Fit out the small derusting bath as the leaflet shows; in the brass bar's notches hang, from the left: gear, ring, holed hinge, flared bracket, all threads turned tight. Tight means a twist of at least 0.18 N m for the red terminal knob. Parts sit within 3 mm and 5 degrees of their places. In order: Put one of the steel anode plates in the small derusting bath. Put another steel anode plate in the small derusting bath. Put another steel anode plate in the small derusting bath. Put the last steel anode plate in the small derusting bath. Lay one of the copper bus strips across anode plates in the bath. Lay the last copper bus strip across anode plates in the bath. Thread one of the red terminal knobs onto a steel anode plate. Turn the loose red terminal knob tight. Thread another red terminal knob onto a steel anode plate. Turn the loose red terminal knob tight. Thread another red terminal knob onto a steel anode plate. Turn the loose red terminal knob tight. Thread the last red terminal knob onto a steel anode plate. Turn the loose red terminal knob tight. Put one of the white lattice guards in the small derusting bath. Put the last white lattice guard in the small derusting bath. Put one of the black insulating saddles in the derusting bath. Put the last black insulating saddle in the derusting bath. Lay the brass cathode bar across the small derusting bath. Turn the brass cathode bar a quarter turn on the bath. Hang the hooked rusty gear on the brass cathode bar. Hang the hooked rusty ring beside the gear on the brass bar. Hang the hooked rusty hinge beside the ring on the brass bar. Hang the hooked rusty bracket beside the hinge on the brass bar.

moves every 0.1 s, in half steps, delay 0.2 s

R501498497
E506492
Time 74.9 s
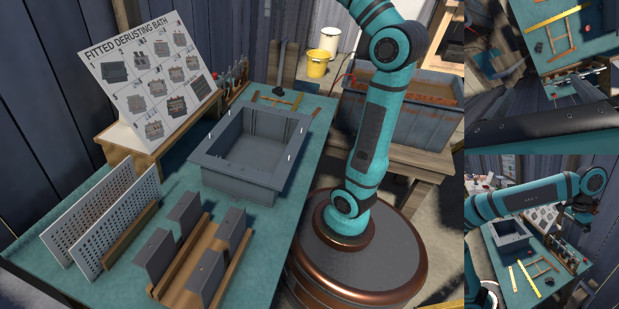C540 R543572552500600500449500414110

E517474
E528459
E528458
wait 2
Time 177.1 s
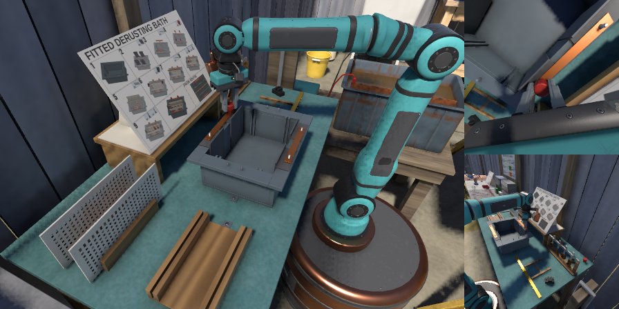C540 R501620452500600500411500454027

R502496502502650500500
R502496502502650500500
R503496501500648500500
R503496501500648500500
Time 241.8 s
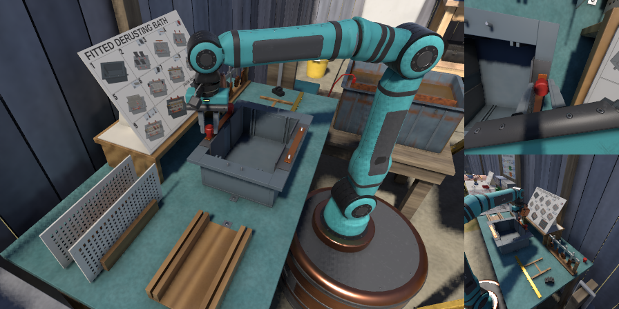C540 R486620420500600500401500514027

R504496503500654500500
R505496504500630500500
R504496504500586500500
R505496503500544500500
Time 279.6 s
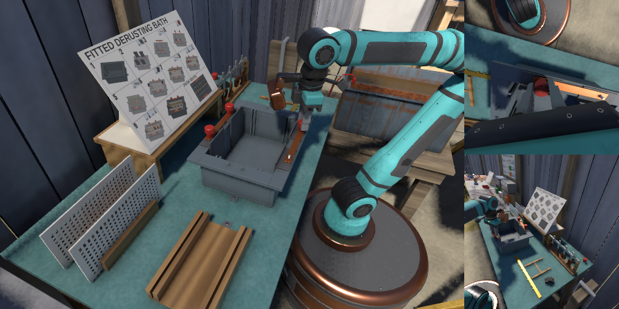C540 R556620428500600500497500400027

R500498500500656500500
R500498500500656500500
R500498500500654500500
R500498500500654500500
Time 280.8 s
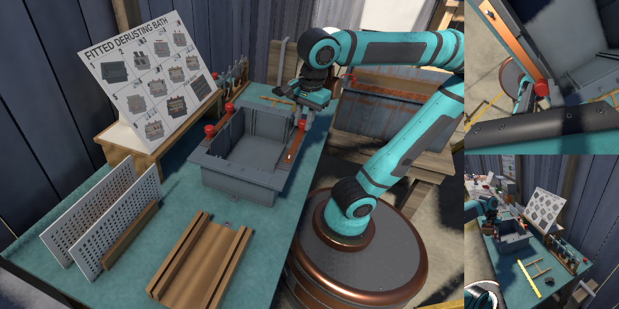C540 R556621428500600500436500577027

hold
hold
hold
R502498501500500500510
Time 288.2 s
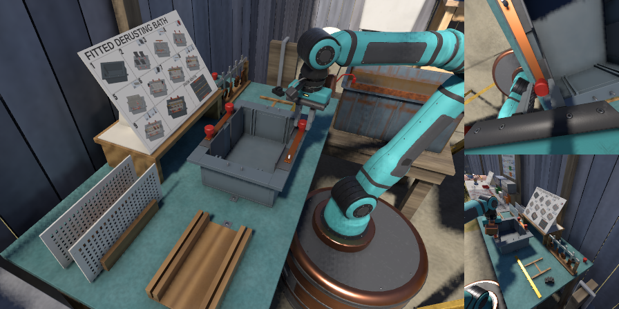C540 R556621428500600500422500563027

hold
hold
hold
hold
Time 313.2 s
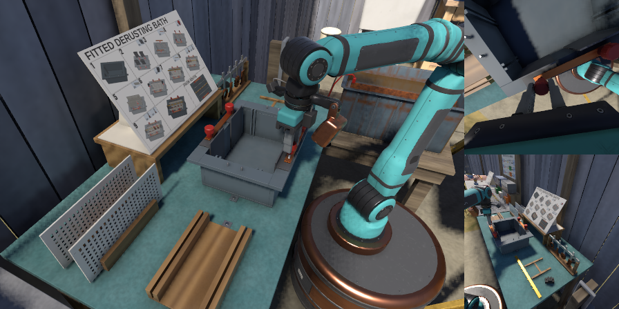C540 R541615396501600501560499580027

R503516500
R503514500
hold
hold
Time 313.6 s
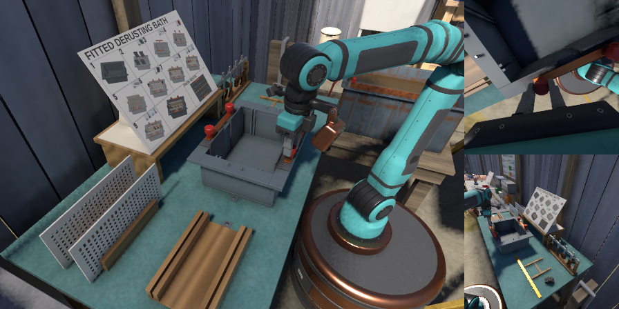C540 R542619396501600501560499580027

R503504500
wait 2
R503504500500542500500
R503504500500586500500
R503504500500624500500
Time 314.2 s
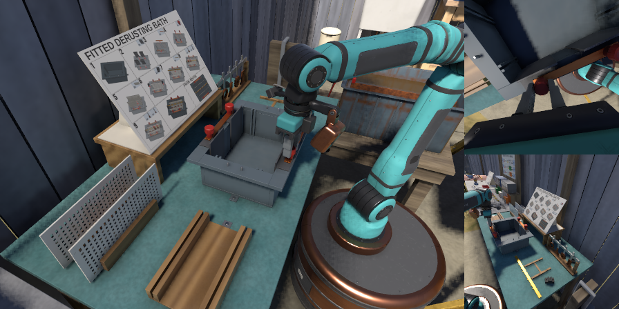C540 R542619396500600500561499580027

R503504500500640500500
R503504499502646501500
R503504499502648501500
R502504500502648500500
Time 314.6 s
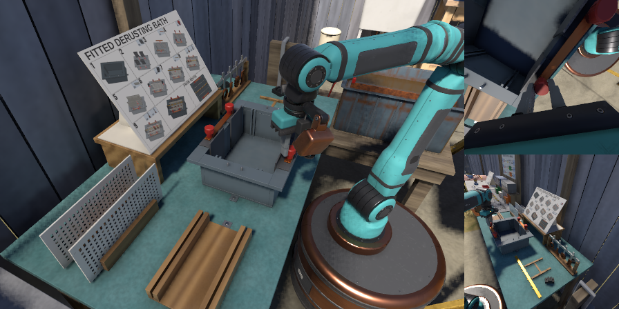C540 R542619396501600500595499532027

R504504500502648502500
R504504499502648502500
R504504501503650501500
R503504501503650501500
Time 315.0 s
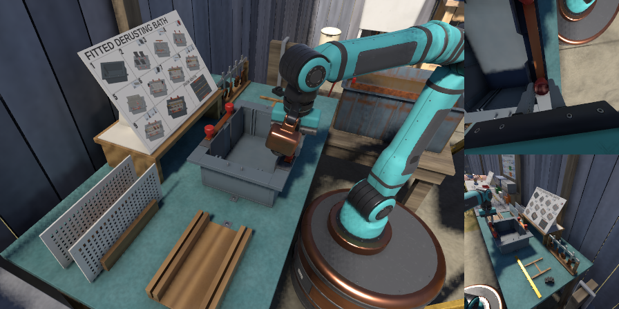C540 R541619396501600500591499458027

R503504500501650501500
R504502501502648501500
R504502500502648501500
R504502501502648501500
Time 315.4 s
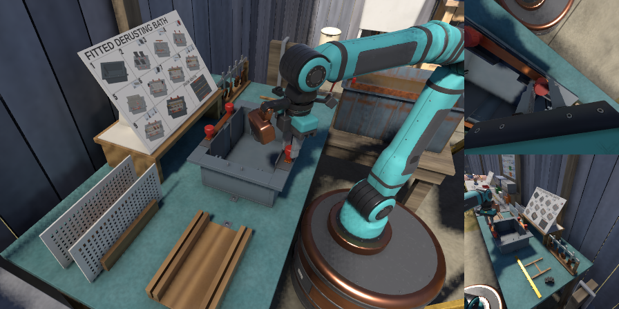C540 R541619396500600500535500406027

R504502500502650500500
R504502500502650500500
R504502499502650499500
R504502500502648499500
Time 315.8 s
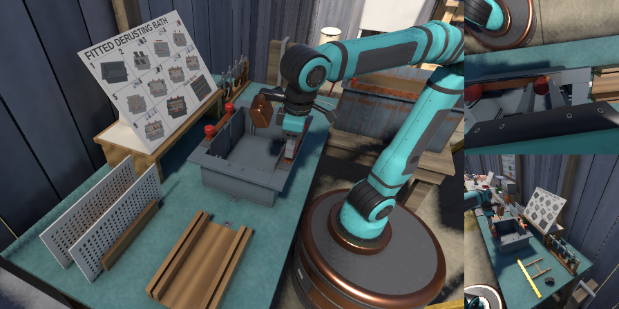C540 R541619396500600499460499408027

R504502499502648499500
R503502500501648498500
R503502499501650498500
R504502499501650498500
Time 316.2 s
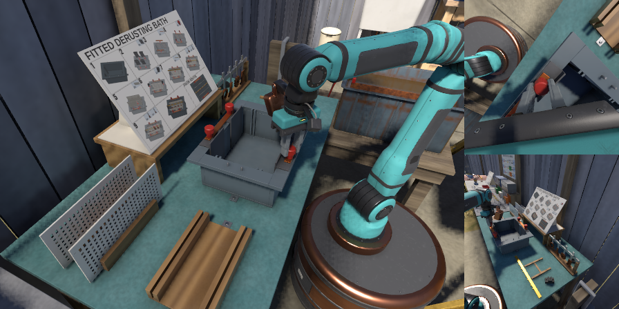C540 R541619396500600500407499462027

R504502498500650498500
R504502500500648498500
R504502499499642498500
R504502498501606497500
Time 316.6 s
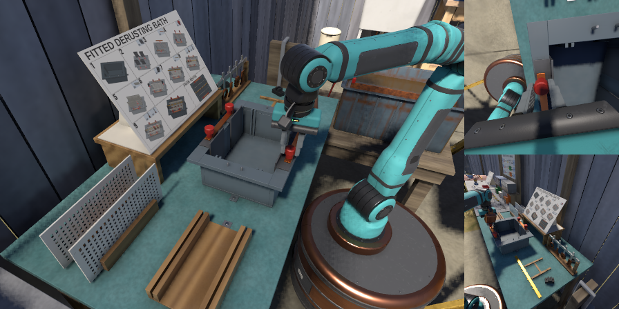C540 R541619396500600500408500538027

hold
hold
R503502500500510500500
hold
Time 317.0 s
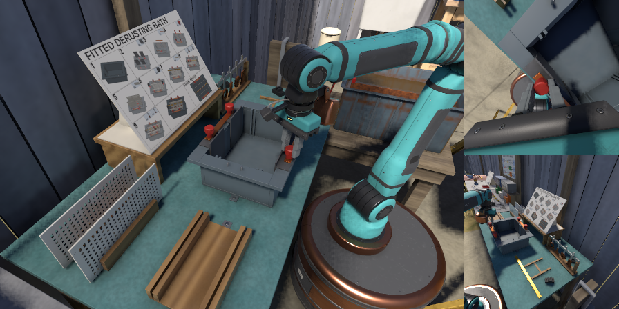C540 R542619396500600500440500580027

hold
hold
R503502500500500500510
hold
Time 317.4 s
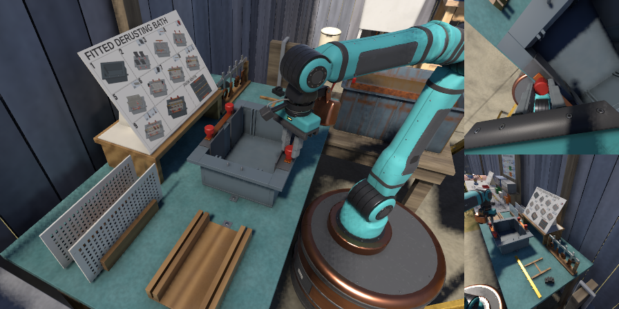C540 R542619396500600500442500581027

hold
hold
R503498500500494500500
R503498500500458500500
R503498500498414499500
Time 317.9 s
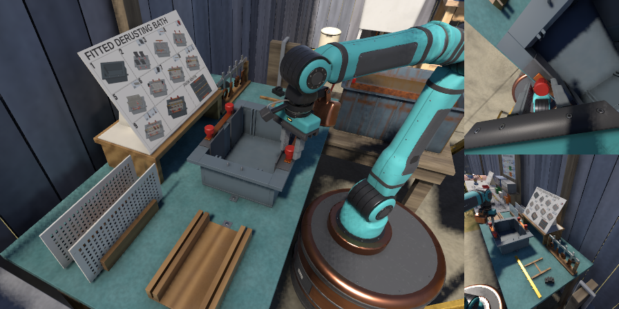C540 R542620396500600500442500581037

R503498500498378499500
R503498500500360500500
R502498499500354500500
R502498499500352500500
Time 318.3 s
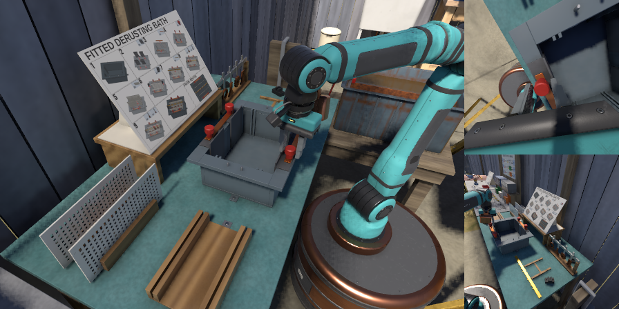C540 R542620396501600500414501551037

R502498500500350500500
R502498500500350500500
R502498500500350500500
R502498501500350500500
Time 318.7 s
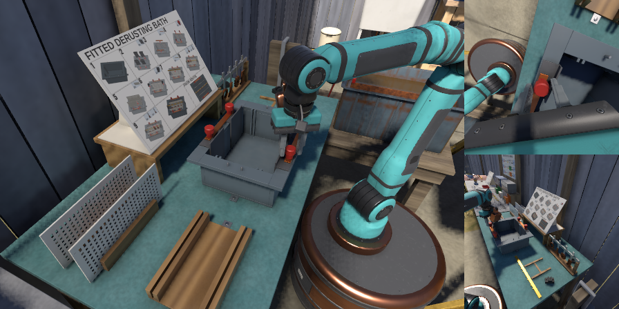C540 R542620396501600500403501476037

R502498501500350500500
R503498500499350499500
R503498500497350500500
R503498501498352501500
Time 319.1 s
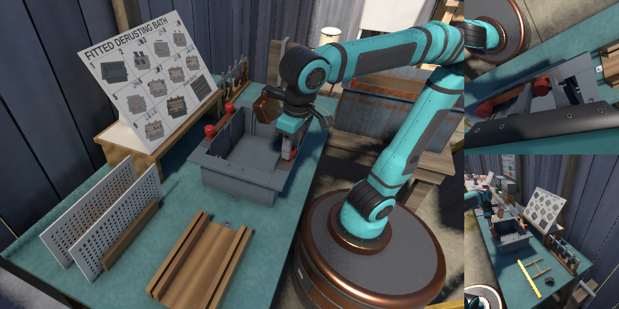C540 R541620396501600501448501415037

R502498501498352500500
R504498500498350500500
R502498500500350500500
R502498501500350500500
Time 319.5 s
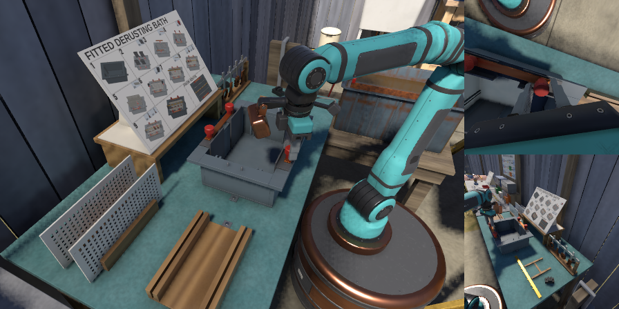C540 R542620396500600500523500403037

R502498501500350500500
R503498500499350499500
R503498500499350498500
R502498499499352498500
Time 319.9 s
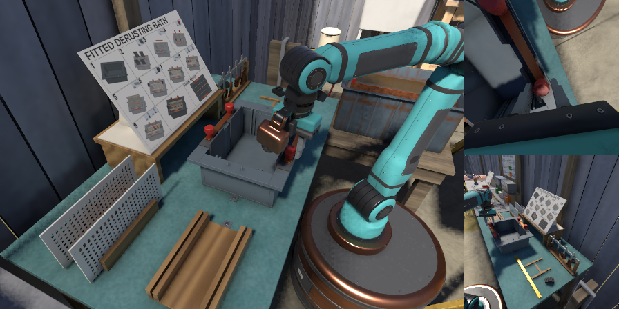C540 R542620396500600501585500447037

R502498499500352500500
R502498500500352500500
R502498500498350500500
R502496501499354497500
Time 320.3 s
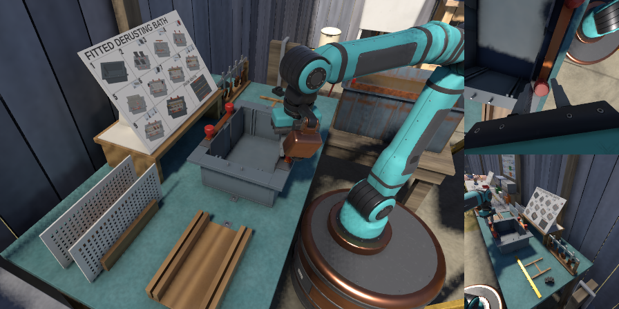C540 R542620396500600501597500522037

R502498501498376499500
R503498500500404500500
R503498500500442500500
hold
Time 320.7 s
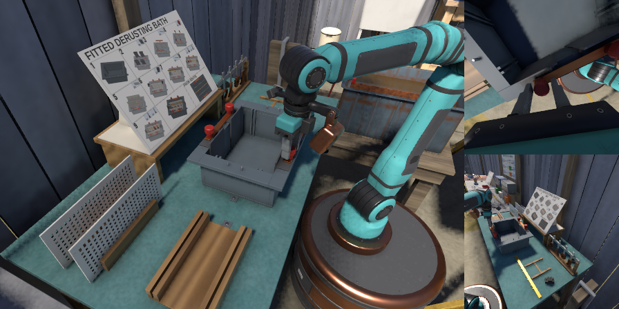C540 R541620396500600500558500582037

R502498499500488500500
hold
hold
R503498501500500500463
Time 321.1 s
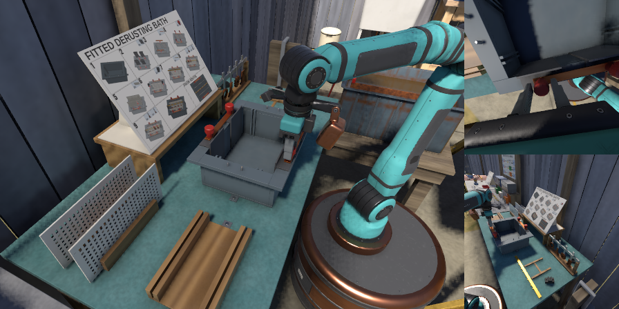C540 R541620396500600500541500591037

hold
hold
hold
R502498499500508500500
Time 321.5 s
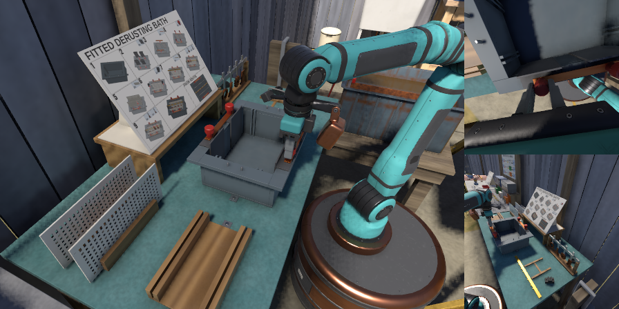C540 R542620396500600500541500591026

R502498499500544500500
R502498499502588499500
R503498501500626500500
R503498501501644502500
R503498500501652501500
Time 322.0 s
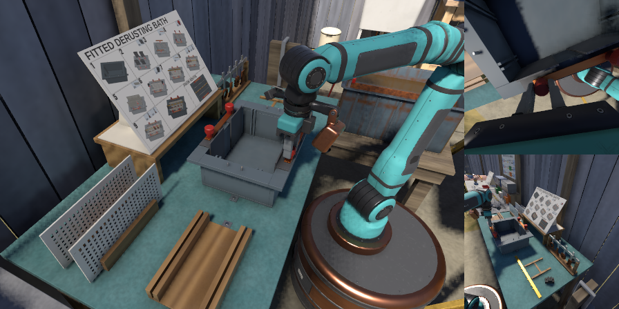C540 R542620396500600500562500578026

R503498500502654501500
R503498499502654501500
R504498501502654500500
R504498500502654500500
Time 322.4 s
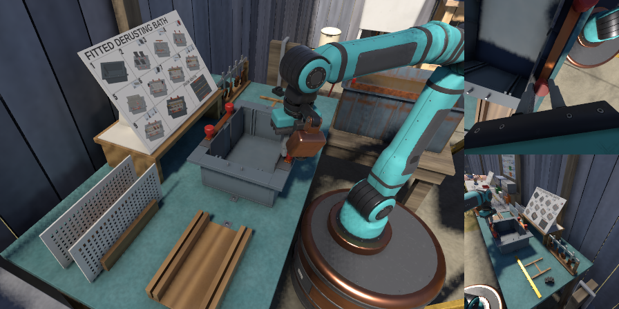C540 R541620396500600500599500512026

R504498499502654500500
R503496501502654499500
R503496501502654499500
R503496500501654501500
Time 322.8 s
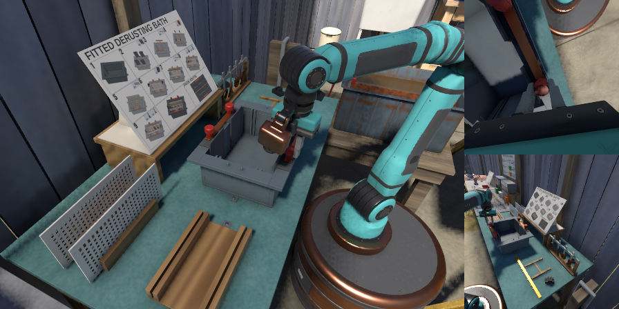C540 R541620396500600500577500436026

R503496499502654501500
R504496500502654501500
R504496501502656500500
R504496500502656500500
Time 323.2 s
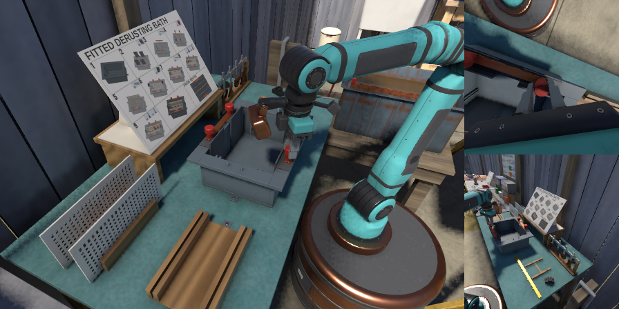C540 R541620396500600500508500400026

R504496499502654500500
R504496500502654499500
R503496500502654499500
R503496500501654499500
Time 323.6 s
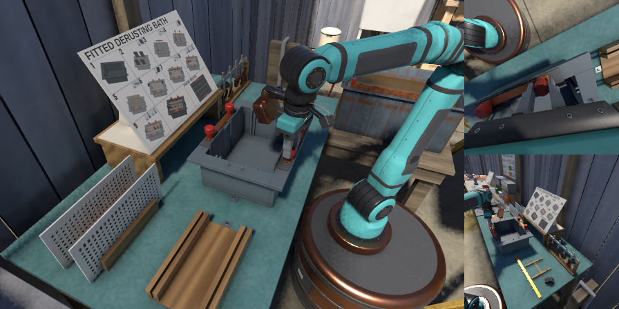C540 R541620396500600500433500426026

R503496499501654498500
R503496499503654499500
R504496501502654498500
R504496500502656500500
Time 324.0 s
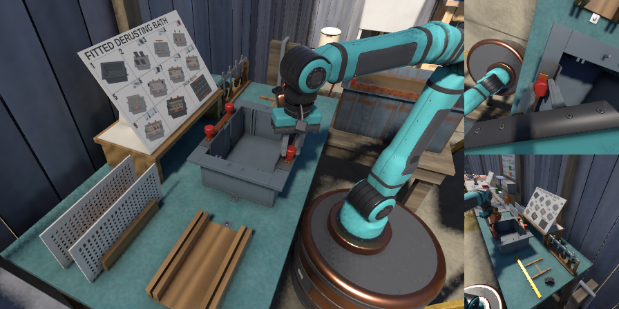C540 R541620396500600500400500497026

R504496499500648500500
R504496498500610500500
R503496500500566500500
R503496500
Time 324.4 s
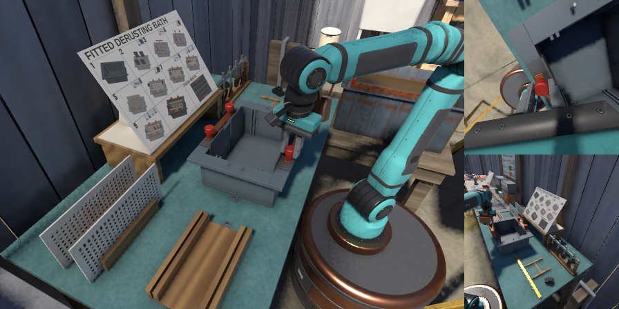C540 R542620396500600500428500569026

hold
hold
hold
R503496500500500500510
